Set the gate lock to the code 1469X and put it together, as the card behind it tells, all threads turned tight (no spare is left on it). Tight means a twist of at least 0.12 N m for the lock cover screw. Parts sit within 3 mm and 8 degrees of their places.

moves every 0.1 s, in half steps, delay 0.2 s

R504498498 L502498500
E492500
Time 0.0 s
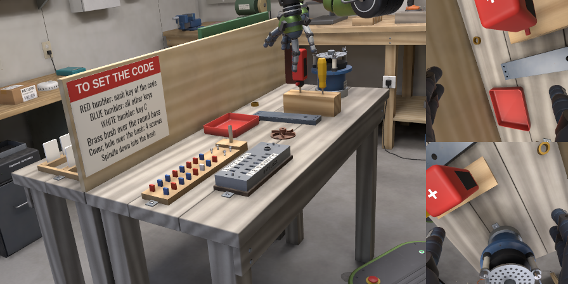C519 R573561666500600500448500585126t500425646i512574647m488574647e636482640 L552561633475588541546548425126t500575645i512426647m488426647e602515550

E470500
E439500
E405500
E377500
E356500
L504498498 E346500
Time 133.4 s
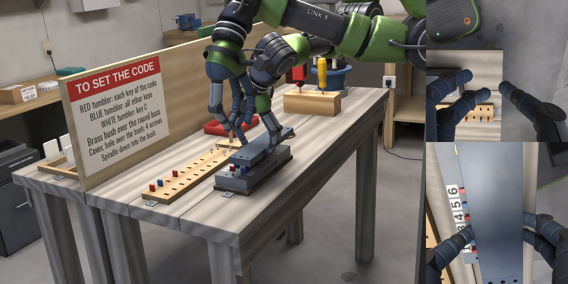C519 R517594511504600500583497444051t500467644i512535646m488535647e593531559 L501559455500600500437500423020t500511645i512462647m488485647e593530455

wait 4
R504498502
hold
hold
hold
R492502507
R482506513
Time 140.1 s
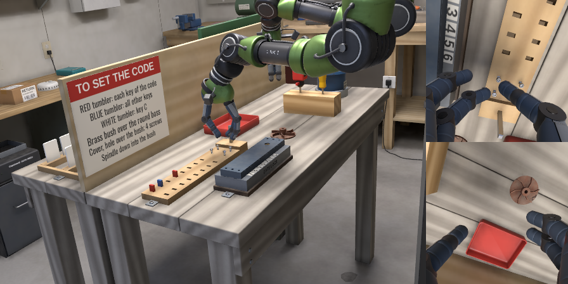C519 R545569613500600499485499401072t500455645i512544647m488544647e617529557 L495596545500600499411500545020t500511645i512462647m488485647e565530471

hold
R501498502502502499500
hold
hold
L500520500
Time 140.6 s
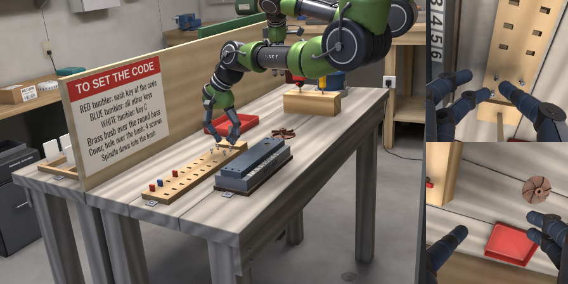C519 R547569617500600500481500402072t500455645i512544647m488544647e617530557 L495598546500600500411500546020t500511645i512462647m488485647e565530471

L500538500
L500554500
L500552500
L502538499
L502522496
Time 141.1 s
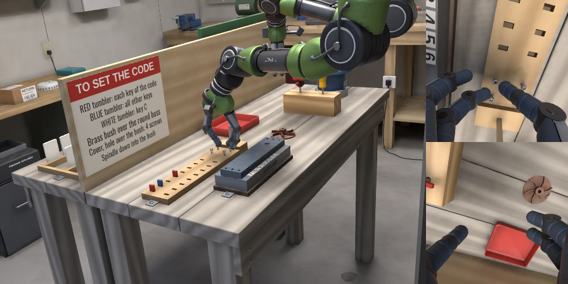C519 R547569617500600500481500402072t500455645i512544647m488544647e616530557 L495604546500600500411500546020t500511645i512462647m488485647e564529473

hold
R503498498
hold
hold
Lt500498500m500503499
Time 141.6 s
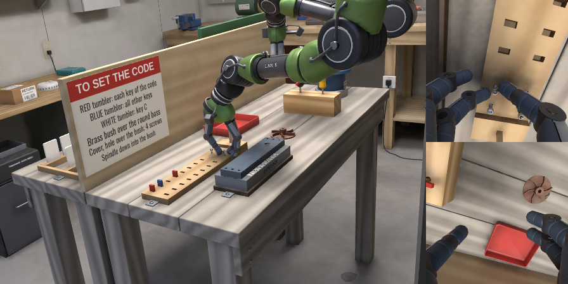C519 R547569617500600500481500402072t500455645i512544647m488544647e617530557 L495608546500600500411500546020t500511645i512462647m488485647e563529473

Lm500505498
Lt500499500
Lm500504499
Lm500504499
Lt500499500
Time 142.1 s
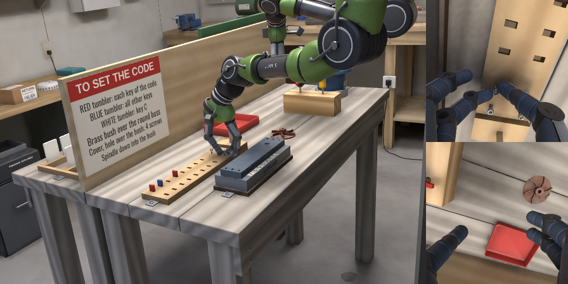C519 R547569617500600500481500402072t500455645i512544647m488544647e617530557 L495608546500600500411500546017t500510645i512462647m488489645e563529473

Lt500498500
Lt500497500
hold
Lt500496499
hold
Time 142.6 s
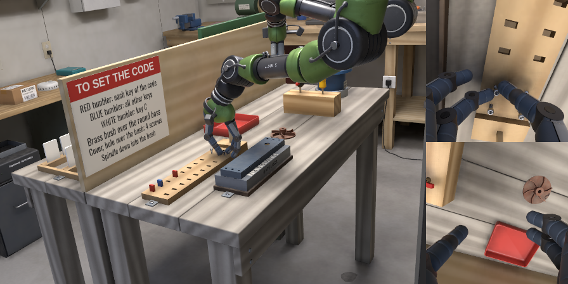C519 R547569617500600500481500402072t500455645i512544647m488544647e617530557 L495608546500600500411500546016t500509646i512462647m488490645e563529473

hold
L502492499
L502486499
L502478499
L502470499
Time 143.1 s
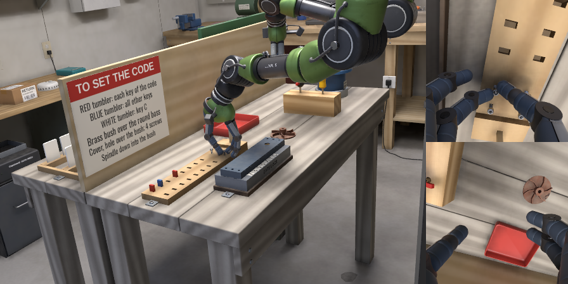C519 R547569617500600500481500402072t500455645i512544647m488544647e617530557 L495607546500600500411500546016t500508646i512462647m488489646e564529473

L502464499
L502462499
L502470499
hold
hold
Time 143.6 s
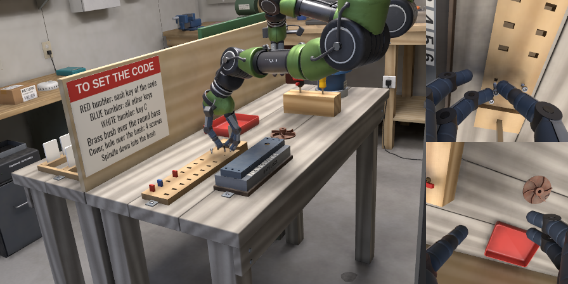C519 R547568617500600500481500402072t500455645i512544647m488544647e617530557 L495601546500600500411500546016t500508646i512462647m488489646e564530472

hold
hold
L501476497
L502456495
L500438479500498500500
L502436460501492502500
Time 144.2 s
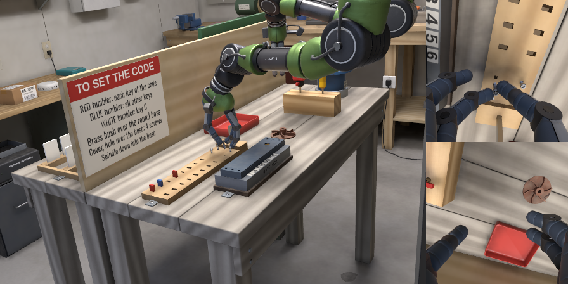C519 R547569617500600500481500402072t500455645i512544647m488544647e617530557 L495598546500600500411500546016t500508646i512462647m488489646e565530471

L503450425499486503500
L505470396500480504500
L504486373500476504500
L505494364500474504500
L505498359500474504500
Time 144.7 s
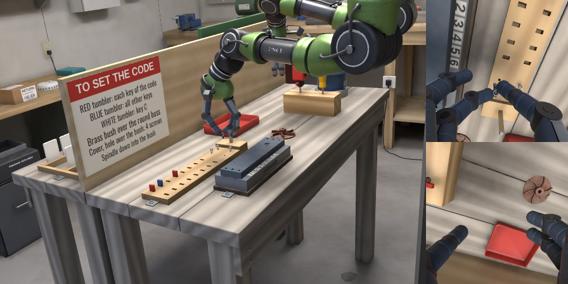C519 R547569617500600500481500402072t500455645i512544647m488544647e617530557 L495589532498600500407498538016t500508646i512462647m488489646e572531462

L506500361500474504500
L507500370498474505500
L505500384498478505500
L505508412498484505500
L505516440499488503500
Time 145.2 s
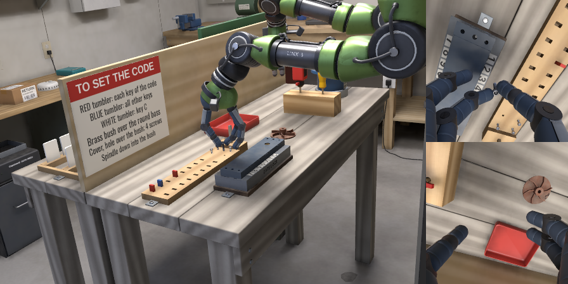C519 R547568616500600500481500402072t500455645i512544647m488544647e616530557 L495589506495600500402495521016t500508646i512462647m488489646e585531452

hold
L503510485
hold
hold
hold
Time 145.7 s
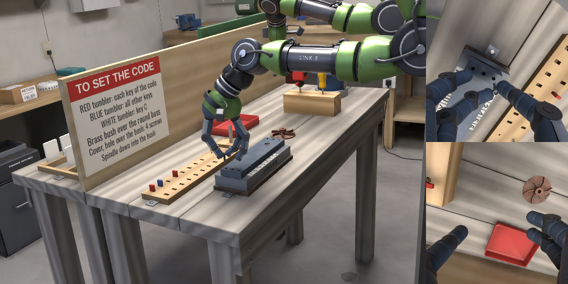C519 R547568616500600500481500402072t500455645i512544647m488544647e616530557 L495592499494600500402494516016t500508646i512462647m488489646e589530450

L502508499
L504514500
L504518500
L503516501
L502512499
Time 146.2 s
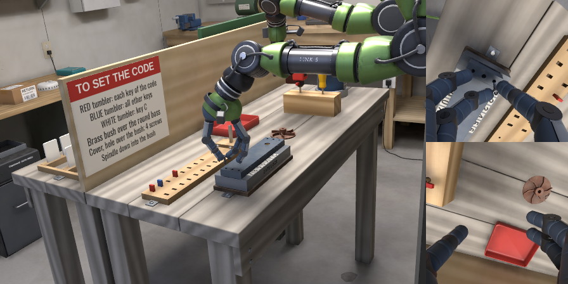C519 R547568616500600500481500402072t500455645i512544647m488544647e617530557 L495593499494600500402494516016t500508646i512462647m488489646e589530450

L502508499
L502504499
hold
hold
hold
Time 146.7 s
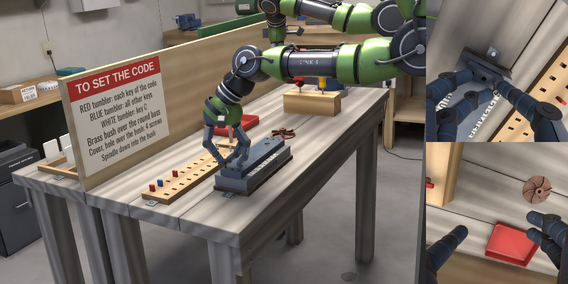C519 R547568616500600500481500402072t500455645i512544647m488544647e617530557 L496595499494600500401494516016t500508646i512462647m488489646e589530450

L502502499
L502506499
L502512499
L502514499
L502512499
L502508499
hold
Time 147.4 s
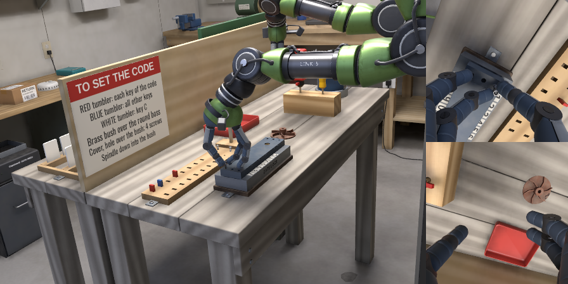C519 R547568616500600500481500402072t500455645i512544647m488544647e617530557 L496597499494600500402494516016t500508646i512462647m488489646e588530450

hold
Lt500501499
Lt500502499
hold
hold
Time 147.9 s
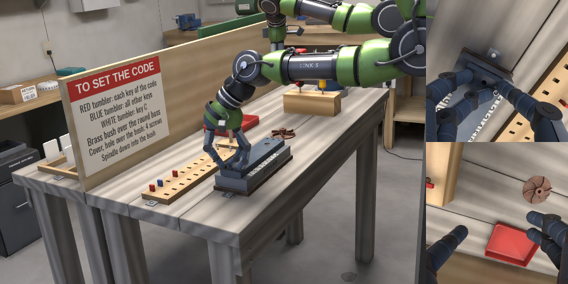C519 R547568617500600500481500402072t500455645i512544647m488544647e617530557 L496598499494600500401494516016t500509646i512462646m488489645e588530450

Lt500499499
L500500500t500497500
hold
hold
hold
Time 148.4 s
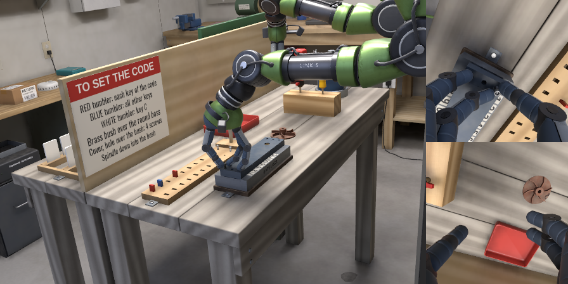C519 R547568616500600500481500402072t500455645i512544647m488544647e617530557 L496598499494600500401494516017t500510645i512462646m488490645e588530450

hold
Lt500502499m500498499
Lm500498500
hold
Lt500503500i500500501m500498500
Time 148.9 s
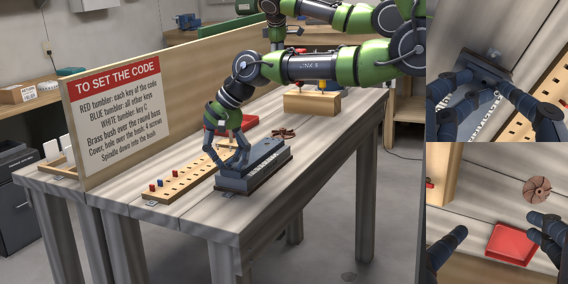C519 R547568616500600500481500402072t500455645i512544647m488544647e617530557 L496598499494600500401494516018t500511646i512462646m488489645e588530450

Lt500504501
Lt500503501m500498500
L503502501m500497500
hold
Lm500497500
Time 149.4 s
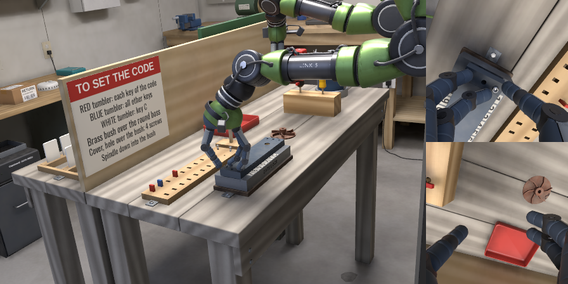C519 R547568616500600500481500402072t500455645i512544647m488544647e617530557 L496598499494600500402494516024t500515646i512463647m488485645e588530450

L502502499
Lm500499500
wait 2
L501482502
L501464511500502500500
L503458533500506500500
L505468562499512498500m500500501
L507482597501516497500t500499500m500501501
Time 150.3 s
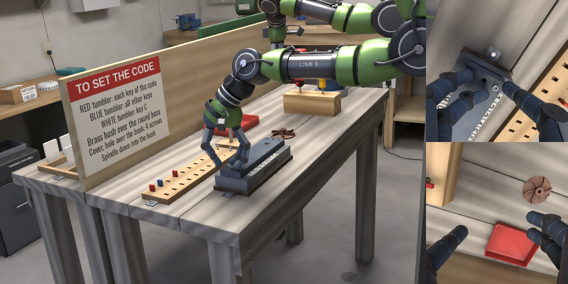C519 R547568616500600500481500402072t500455645i512544647m488544647e617530557 L496595500494600500402494517025t500515646i512462647m488484645e588530450

L508492624500522496500
L509494642500524496500m500500501
L510498651500526496500
L511498653502526495500
L511500653502526495500
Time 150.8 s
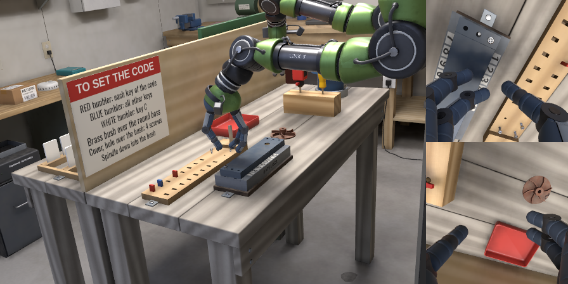C519 R547568617500600500481500402072t500455645i512544647m488544647e617530557 L497592523496600499405497530024t500514646i512462647m488484646e577531457

L511506641502524495500
L510520623500520496500
L509548589501514497500
L507574556501510497500
L503584526
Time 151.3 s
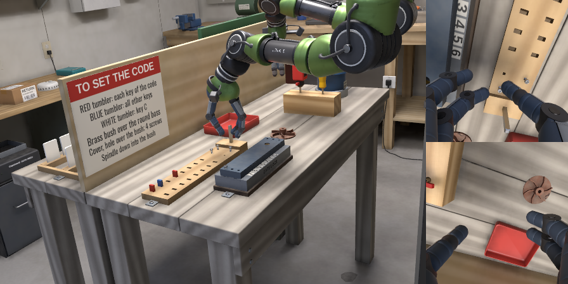C519 R547569617500600500481500402072t500455645i512544647m488544647e617530557 L499595549499600499410500544024t500514646i512462647m488484647e566530472

L503576510
L501550502
hold
hold
L501502497
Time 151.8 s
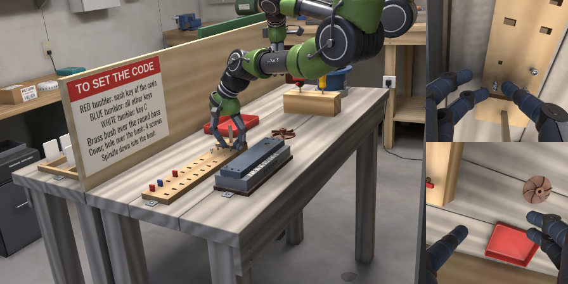C519 R547568617500600500481500402072t500455645i512544647m488544647e617530557 L499608553500600499411501546024t500514646i512462647m488484647e563529476

hold
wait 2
Lt500497500m500502501
Lm500504499
Lt500497500m500505499
Lt500497500m500505499
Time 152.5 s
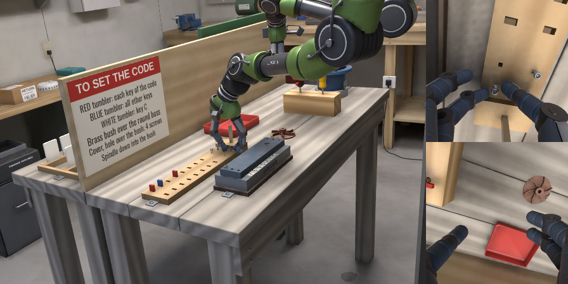C519 R547569617500600500481500402072t500455645i512544647m488544647e617530557 L499608552500600500411500546021t500512646i512462647m488486647e563529476

Lm500505499
Lm500505498
Lt500498499
hold
hold
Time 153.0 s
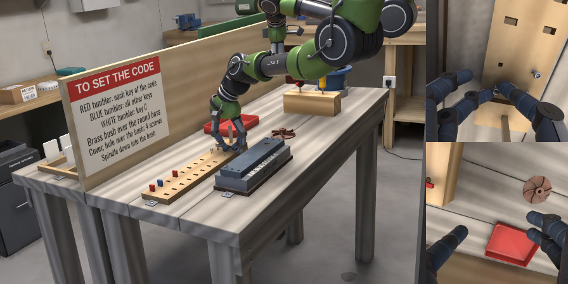C519 R547569617500600500481500402072t500455645i512544647m488544647e617530557 L499608552500600500411500546017t500510646i512462647m488490645e563529476

L502494499t500497498m500503499
L502486499
L502478499
L502470499
L501464497
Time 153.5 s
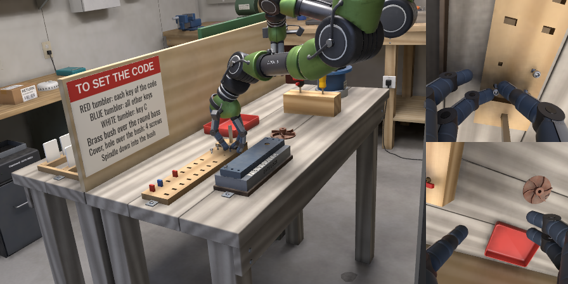C519 R547569617500600500481500402072t500455645i512544647m488544647e617530557 L499607553500600500411500546016t500509645i512462647m488490645e563529476

L502462496
L501470497
hold
L502492499
hold
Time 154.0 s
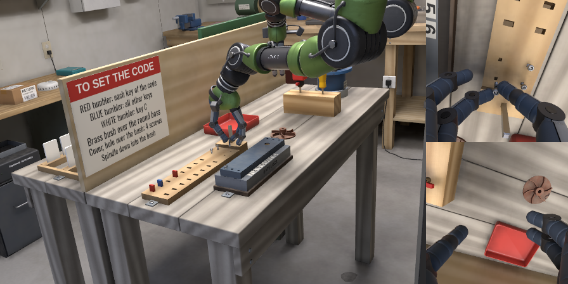C519 R547569617500600500481500402072t500455645i512544647m488544647e617530557 L499601552500600500411500546016t500509645i512462647m488490645e564529475

hold
hold
L501476497
L502456495
L503438480501496502500
L504436459500494500500
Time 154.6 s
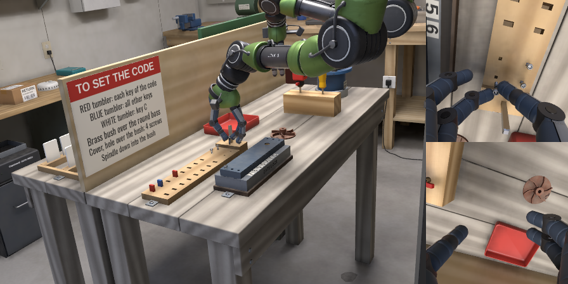C519 R547569617500600500481500402072t500455645i512544647m488544647e617530557 L499598552500600500411500546016t500509645i512462647m488490645e564529474

L508450424502488499500
L510468396502484499500
L511486374502480499500
L513494361500480500500
L513498357500478500500
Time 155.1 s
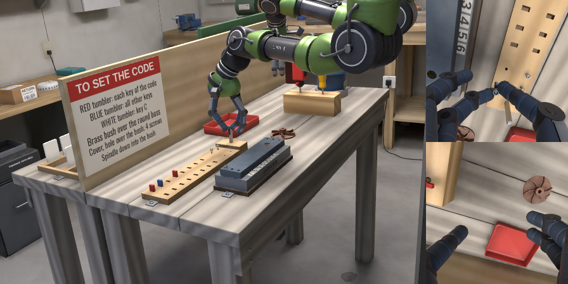C519 R547569617500600500481500402072t500455645i512544647m488544647e617530557 L500590539500600501408500539016t500509645i512462647m488490645e571531464

L512498355501478502500
L512500355503478501500
L513500357503478501500
L513500369500480500500
L512500383500482500500
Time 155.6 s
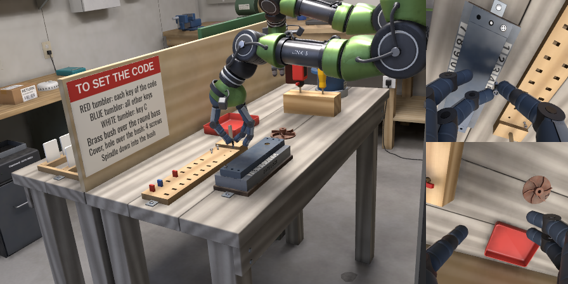C519 R547568617500600500481500402072t500455645i512544647m488544647e616530557 L502589511500600503403500526016t500509645i512462647m488490645e585530450

L508508413500486500500
L506516441
L505518468
L503512485498498501500
hold
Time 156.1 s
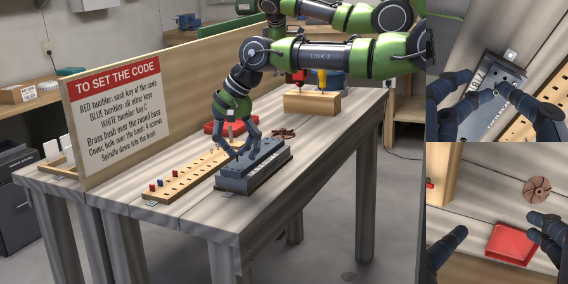C519 R547568616500600500481500402072t500455645i512544647m488544647e616530557 L503591495500600503401500517016t500509645i512462647m488490645e595529447

hold
hold
hold
L503506501
L504512502
L502516503
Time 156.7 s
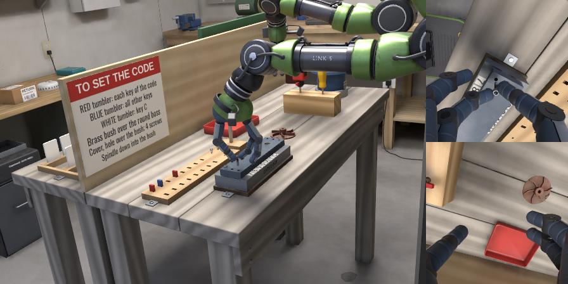C519 R547568616500600500481500402072t500455645i512544647m488544647e617530557 L503592494500600503401499517016t500509645i512462647m488490645e595528447

L501514502
L500512500
L502510499
hold
L502502499
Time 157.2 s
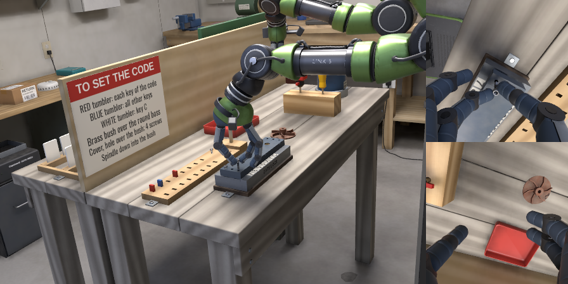C519 R547568616500600500481500402072t500455645i512544647m488544647e617530557 L503595494500600502401499517016t500509645i512462647m488490645e595529447

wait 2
L502502499
L502506499
L502510499
L502514499
L500512500
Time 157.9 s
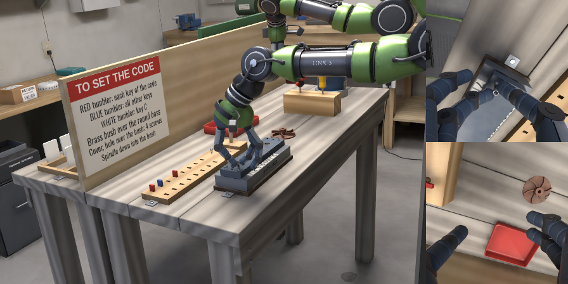C519 R547568616500600500481500402072t500455645i512544647m488544647e617530557 L503596494500600502401499517016t500509645i512462647m488490645e595529447

hold
hold
L502500499
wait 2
Lt500502499i500500499m500498499
hold
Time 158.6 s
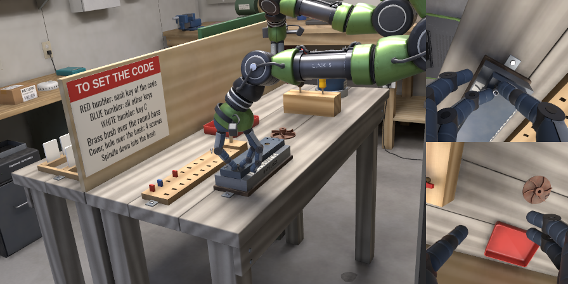C519 R547568616500600500481500402072t500455645i512544647m488544647e617530557 L503598494500600502401499517016t500509645i512462647m488490645e594529447

hold
Lt500503500m500498500
Lt500502501m500497500
Lm500496501
Lt500501501
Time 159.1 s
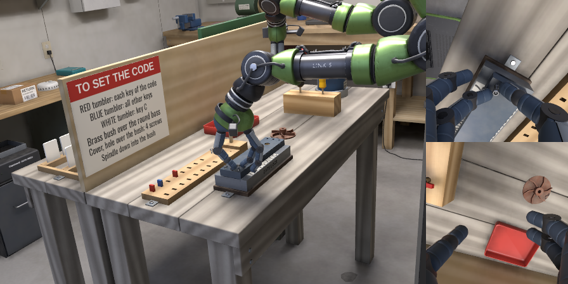C519 R547568616500600500481500402072t500455645i512544647m488544647e617530557 L503598494500600502401499517020t500512644i512462646m488487645e594529447

hold
hold
L501480502m500500501
L498464508
L493458529m500500501
L486466552
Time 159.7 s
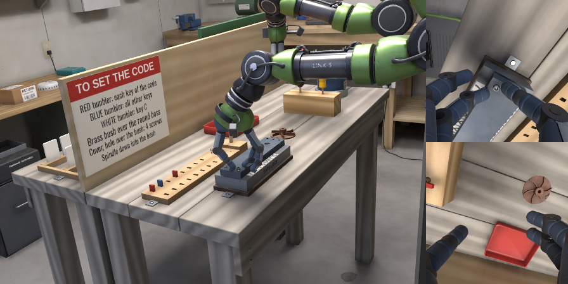C519 R547568616500600500481500402072t500455645i512544647m488544647e617530557 L503597494500600502401499517024t500514645i512462646m488484646e595529447

L475480586
L467490608
L462496627497500499500
L460498636
L460498640
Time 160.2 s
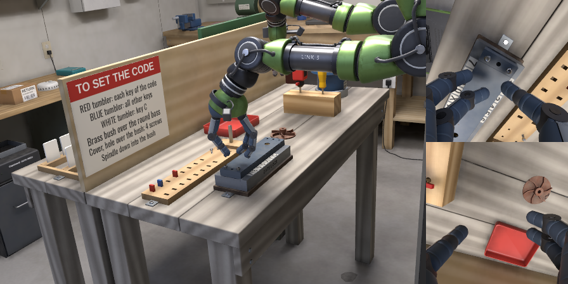C519 R547568616500600500481500402072t500455645i512544647m488544647e617530557 L498592510500600502401499517024t500514645i512462646m488484647e583531452

L460498640
L460496640
L461498637500500500500
L464508624
L470524605
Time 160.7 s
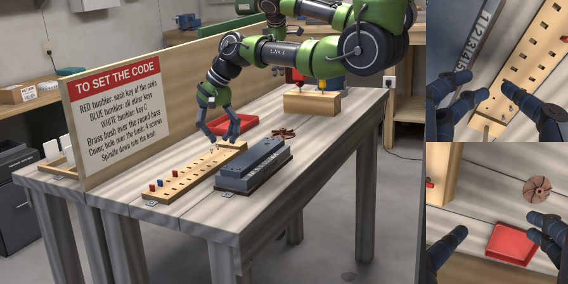C519 R547568617500600500481500402072t500455645i512544647m488544647e617530557 L491592534500600501401500517024t500514645i512462646m488484647e565530469

L480552571500500500500
L488574544
L496580518
L499572507
L502548499
